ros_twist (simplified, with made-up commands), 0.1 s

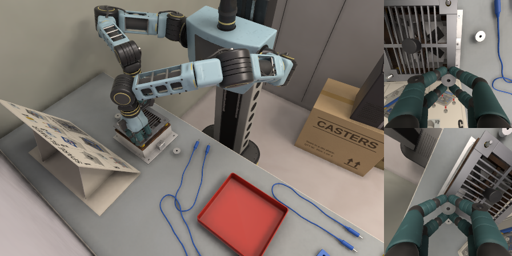R 394 -150 111, 0 0 -100, 86 51 0, 0, tips 19 -9 130, 19 8 130, -19 7 130, -19 -7 130. L 517 -29 111, 0 0 -100, 2 100 0, 2, tips 19 9 131, 19 -9 131, -19 -9 131, -19 9 131. Base. Camera 789 454 806, -47 -41 -78, -63 78 -3

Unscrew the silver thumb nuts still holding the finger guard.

right_twist: {linear: {x: 0.000, y: 0.000, z: 0.000}, angular: {x: 0.00, y: 0.01, z: -2.28}}
right_gripper: {position: 0.012}
right_thumb: {thumb_x: 0.000, thumb_y: 0.000, thumb_z: 0.000}
right_index: {index_x: 0.000, index_y: 0.010, index_z: 0.001}
right_middle: {middle_x: 0.000, middle_y: 0.017, middle_z: 0.001}
right_ring: {ring_x: 0.000, ring_y: -0.015, ring_z: 0.000}
left_twist: {linear: {x: 0.002, y: 0.000, z: -0.005}, angular: {x: 0.00, y: 0.00, z: -2.25}}
left_gripper: {position: 0.012}
left_thumb: {thumb_x: -0.002, thumb_y: 0.018, thumb_z: 0.000}
left_index: {index_x: 0.000, index_y: 0.000, index_z: 0.000}
left_middle: {middle_x: 0.000, middle_y: 0.000, middle_z: 0.000}
left_ring: {ring_x: 0.000, ring_y: 0.000, ring_z: 0.000}
cmd_vel: {linear: {x: 0.000, y: 0.000}, angular: {z: 0.00}}
